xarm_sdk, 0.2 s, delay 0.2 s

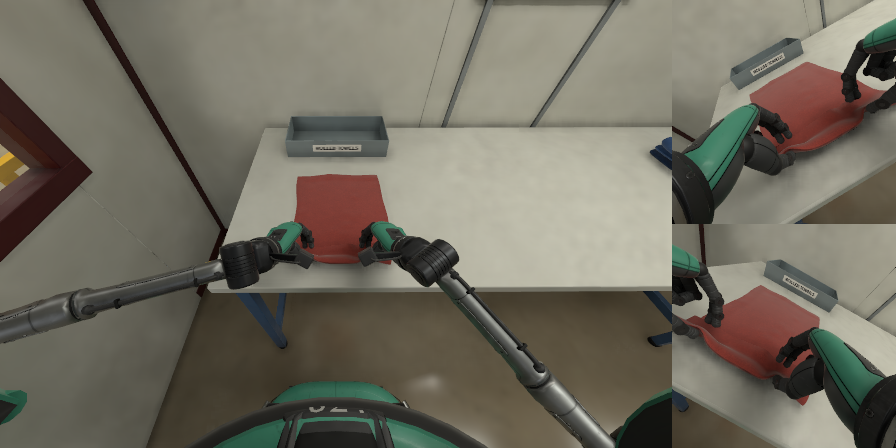R 440 -78 843, 15 28 -95, 98 9 18, 19, tips 15 30 124, 24 64 125, 6 64 125, -10 41 66, -21 39 60. L 439 73 843, 15 -29 -94, -97 11 -19, 19, tips 15 -29 124, 24 -64 125, 6 -64 125, -10 -40 66, -22 -39 60. Base. Head 0 46. Camera 114 0 1340, 64 0 -77, 0 -100 0
right.set_servo_cartesian([440.2, -77.6, 842.6, 169.2, -15.2, 98.2])
right.set_gripper_position(169)
right.move_thumb(14.9, 29.7, 124.2)
right.move_index(23.6, 63.9, 125.1)
right.move_middle(6.1, 63.7, 124.8)
right.move_ring(-9.8, 40.5, 66.0)
right.move_little(-21.1, 38.9, 59.8)
left.set_servo_cartesian([439.5, 73.4, 842.6, -168.4, -15.4, -99.6])
left.set_gripper_position(171)
left.move_thumb(14.6, -29.4, 124.2)
left.move_index(23.7, -63.6, 125.3)
left.move_middle(5.9, -63.8, 125.0)
left.move_ring(-10.2, -40.0, 66.0)
left.move_little(-21.7, -39.3, 59.7)
base.move(0.0, 0.0, 0.0)
head.move(-0.1, 45.8)

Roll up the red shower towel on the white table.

right.set_servo_cartesian([443.7, -77.7, 843.9, 171.7, -15.0, 97.5])
right.set_gripper_position(168)
right.move_thumb(14.9, 29.5, 124.0)
right.move_index(23.7, 63.8, 125.1)
right.move_middle(6.1, 64.4, 125.0)
right.move_ring(-9.9, 40.6, 66.0)
right.move_little(-21.2, 39.3, 59.4)
left.set_servo_cartesian([441.0, 72.9, 843.3, -170.9, -15.2, -98.9])
left.move_thumb(15.2, -29.4, 124.2)
left.move_index(23.7, -63.5, 125.4)
left.move_middle(5.9, -63.7, 125.0)
left.move_ring(-10.3, -40.1, 65.5)
left.move_little(-21.4, -39.3, 59.7)
